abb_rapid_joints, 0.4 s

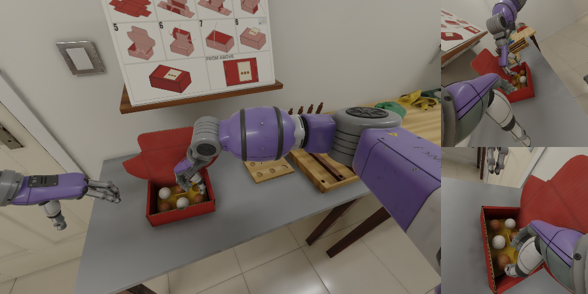R joints 101 32 -92 102 65 -63 29, 480 -23 83, -17 -18 -97, 68 69 -25, 39, tips 15 19 124, 24 73 125, 6 74 126, -10 40 64. L joints 131 74 -123 111 -57 42 126, 438 229 146, 2 -7 -100, -34 94 -8, 96, tips 15 12 123, 24 -106 124, 6 -106 125, -10 -40 67. Torso joints 440. Base. Head -15 42. Camera 164 -22 530, 72 -19 -67, -26 -97 0
T_ROB_R: MoveAbsJ [101.4,31.7,-92.1,102.1,65.5,-63.5,29.4], vmax, fine, tool0;
T_ROB_R: g_MoveTo 39.1;
T_ROB_R: Set_thumb [15.0,19.4,124.4];
T_ROB_R: Set_index [24.2,73.2,125.3];
T_ROB_R: Set_middle [6.3,73.8,125.8];
T_ROB_R: Set_ring [-9.7,40.1,63.6];
T_ROB_L: MoveAbsJ [131.3,73.5,-122.9,110.7,-57.4,41.7,126.2], vmax, fine, tool0;
T_ROB_L: g_MoveTo 96.0;
T_ROB_L: Set_thumb [14.9,12.2,123.0];
T_ROB_L: Set_index [23.7,-105.8,124.1];
T_ROB_L: Set_middle [6.4,-106.0,125.0];
T_ROB_L: Set_ring [-9.9,-40.3,66.6];
Set_torso [439.7];
Set_base [0.0,0.0,0.0];
Set_head [-15.0,41.9];

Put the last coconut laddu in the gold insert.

T_ROB_R: MoveAbsJ [103.0,38.5,-90.7,108.5,66.3,-63.7,27.1], vmax, fine, tool0;
T_ROB_R: g_MoveTo 60.5;
T_ROB_R: Set_thumb [15.0,7.8,124.4];
T_ROB_R: Set_index [23.2,85.4,125.3];
T_ROB_R: Set_middle [6.3,85.8,125.2];
T_ROB_R: Set_ring [-9.7,40.6,65.7];
T_ROB_L: MoveAbsJ [131.4,73.6,-122.9,110.8,-57.6,41.6,126.4], vmax, fine, tool0;
T_ROB_L: Set_thumb [15.0,12.4,122.5];
T_ROB_L: Set_index [23.7,-106.0,124.0];
T_ROB_L: Set_middle [6.4,-106.2,125.0];
T_ROB_L: Set_ring [-9.9,-40.3,66.5];
Set_base [0.0,-0.1,0.0];
